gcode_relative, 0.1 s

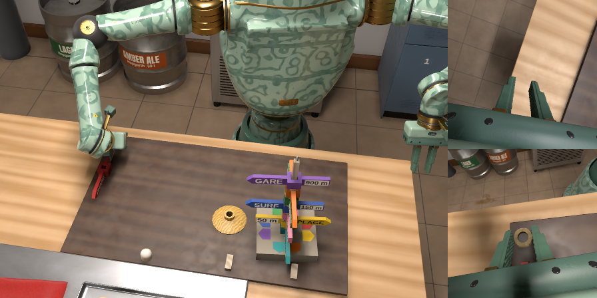R 211 -535 810, -70 11 -71, 15 99 0, 30. L 491 279 916, 34 -5 -94, -14 -99 0, 24. Base. Camera 1270 -294 1890, -67 6 -74, 9 100 -1

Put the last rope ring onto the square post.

T1 G91 G1 X0.0 Y0.0 Z4.0 A0.0 B0.0 C0.0 S22.8
